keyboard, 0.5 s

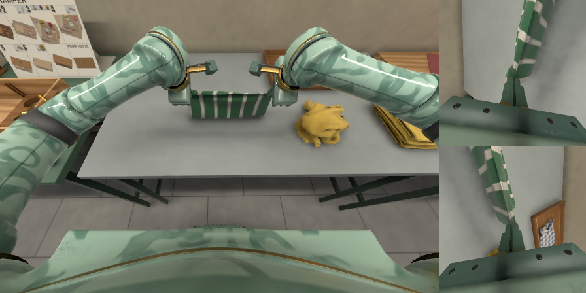R 166 322 381, 1 83 56, 0 -56 83, 2. L -101 322 383, 1 83 56, 0 56 -83, 2. Base. Head 0 60. Camera 1271, 0 87 50, 100 0 0

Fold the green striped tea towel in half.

R> f44 s48 i5 x2 L> f44 s47 i4 z3
